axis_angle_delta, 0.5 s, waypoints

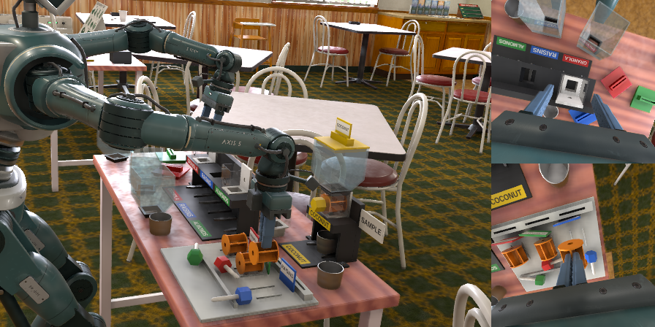R 443 -531 122, -1 0 -100, -3 -100 0, 2. L 508 40 197, -26 -1 -97, -2 100 0, 73. Base. Camera -77 -1553 667, 39 87 -31, 92 -38 8

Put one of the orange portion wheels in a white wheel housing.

right position: 1.4 7.1 10.4; rotation: -0.06 -0.13 0.99 0.5; gripper: 0.0
left position: -3.5 1.7 1.6; rotation: -0.07 0.39 0.92 18.0
base: 0.0 0.0 0.0
